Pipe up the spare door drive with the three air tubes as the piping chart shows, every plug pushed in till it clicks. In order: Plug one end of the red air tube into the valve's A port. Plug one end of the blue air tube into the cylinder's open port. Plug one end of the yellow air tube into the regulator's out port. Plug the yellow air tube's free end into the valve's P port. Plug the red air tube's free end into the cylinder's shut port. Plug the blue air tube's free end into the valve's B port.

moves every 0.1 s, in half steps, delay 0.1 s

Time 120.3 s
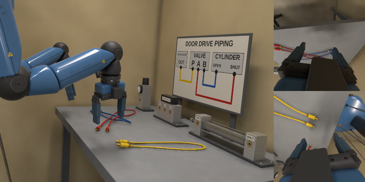C507 R484556502500598517429512431094e426521441 L427556601526596507483497598094e375524529

B530512527
B527510525
B522509521
B517507516
B513505512
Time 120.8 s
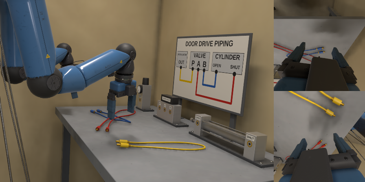C507 R491556522498599517435512425094e440521456 L426556616525596510474497597094e381524539

B508502507
hold
hold
R506494482506500495500 L503498488504516502500
R518490468514500489500 L511498481506536505500
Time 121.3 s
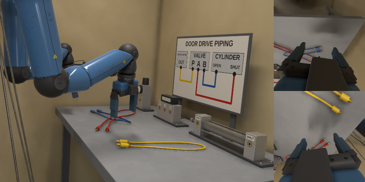C507 R493555522501598521437516424094e441521456 L426556616525596510482495598094e382524540

R530488457521500484500 L519500472509552508500
R537486446524500479500 L524500466511564511500
R539484439526500478500 L525500463511572511500
R538482438527500476500 L525500463511574511500
R534482440526500478500 L525500463513574513500
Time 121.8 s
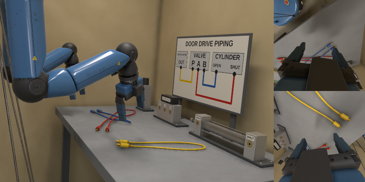C507 R503551508517589541442543431094e429524443 L432556608520598506539487591094e381524539

R532484447522500480500 L525500463513576513500
R526488459518502484500 L526500465511576511500
R519492472513502490500 L526500465511576511500
R510496487506500495500 L526500465511574511500
L527500463511574511500
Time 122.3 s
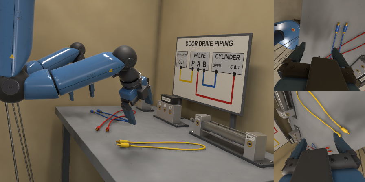C507 R509548498528579554448560439094e421523439 L439556597512599506591487539094e381524539

L526500465513574513500
L526500465514576512500
L526500465512576509500
L526498465511574507491
L530498464509574498500
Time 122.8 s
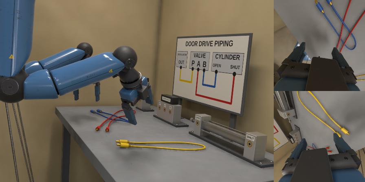C507 R509548498528579554448560439094e421523439 L448556587509599512592497460094e380524538

L533500461503576488482
L533500461502576483500
L532498460501574482487
L531498458501574482500
L532498460502576480492
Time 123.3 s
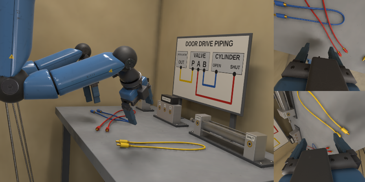C507 R509548498528579554448560439094e421523439 L457556577528596502547488413067e375523536

L532498457502576483500
L530498457502574483491
L530498457501574482500
L528498458501576482491
L528498458502576483500
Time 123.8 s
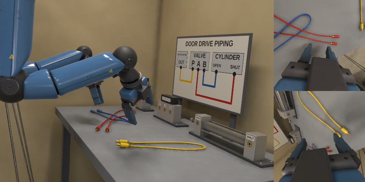C507 R509548498528579554448560439094e421523439 L466555564537590477467489406041e377523537

L525498458502574483494
L524502456499574483500
L520508457498572484497
L518512458496568488500
L516518459494564489500
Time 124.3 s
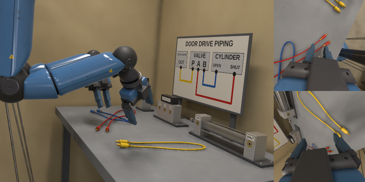C507 R509548498528579554448560439094e421523439 L472557553527585455417496444032e387523542

L513522462493560491500
L510524464492556493500
L508522471494544495500
L505516481495532496503
L503508490497518500500
